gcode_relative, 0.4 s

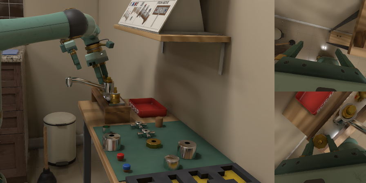R 553 53 97, 27 -19 -94, -58 -82 0, 42. L 473 309 120, 34 0 -94, 0 -100 0, 110. Base. Camera 299 -1183 385, 30 92 -25, 95 -30 4

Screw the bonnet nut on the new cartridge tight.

T1 G91 G1 X-0.9 Y0.1 Z-0.3 A0.0 B-0.1 C-29.7 S32.2
